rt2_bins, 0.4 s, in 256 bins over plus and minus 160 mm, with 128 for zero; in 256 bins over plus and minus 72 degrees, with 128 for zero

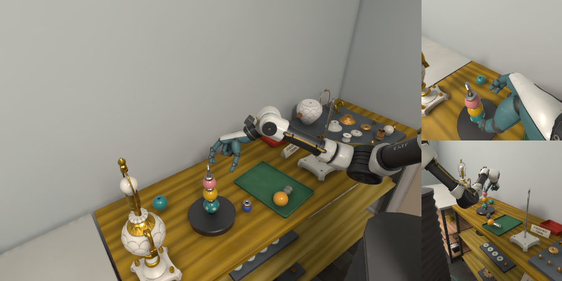R 554 -328 226, 17 56 -81, 96 -29 0, 66, tips 15 6 124, 24 88 126, 6 87 125, -10 41 65, -21 39 60. Base. Camera 302 373 855, 31 -75 -58, -94 -34 -6

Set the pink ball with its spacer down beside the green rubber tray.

0 141 141 130 128 128 128 79 128 128 128 128 128 128 128 128 128 128 128 128 128 128 128 128 128 128
